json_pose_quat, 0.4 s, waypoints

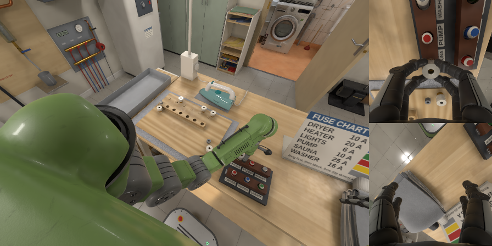R 468 -414 205, 0 1 -100, 58 81 1, 126, tips 18 -74 147, 18 74 147, -18 74 147, -18 -74 147. L 520 3 81, -1 0 -100, -100 -1 1, 12, tips 19 14 145, 18 -13 146, -18 -12 145, -18 14 145. Base. Head 37 53. Camera 93 43 767, 48 37 -80, 60 -80 0
{"right": {"position": [0.468, -0.414, 0.205], "rotation": [0.000, 0.307, 0.952, 0.004], "gripper": 0.126, "thumb": [0.018, -0.074, 0.147], "index": [0.018, 0.074, 0.147], "middle": [-0.018, 0.074, 0.147], "ring": [-0.018, -0.074, 0.147]}, "left": {"position": [0.520, 0.003, 0.081], "rotation": [0.003, 0.709, -0.705, -0.003], "gripper": 0.012, "thumb": [0.019, 0.014, 0.145], "index": [0.018, -0.013, 0.146], "middle": [-0.018, -0.012, 0.145], "ring": [-0.018, 0.014, 0.145]}, "base": [0.000, 0.000, 0.000], "head": [0.648, 0.920]}

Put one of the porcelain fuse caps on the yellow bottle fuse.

{"right": {"position": [0.468, -0.413, 0.205]}, "left": {"position": [0.520, 0.003, 0.073], "rotation": [0.003, 0.708, -0.706, -0.003], "gripper": 0.000, "thumb": [0.018, 0.004, 0.141], "index": [0.018, 0.005, 0.138], "middle": [-0.018, 0.003, 0.139], "ring": [-0.018, -0.002, 0.138]}, "base": [0.000, 0.000, 0.001], "head": [0.634, 0.919]}
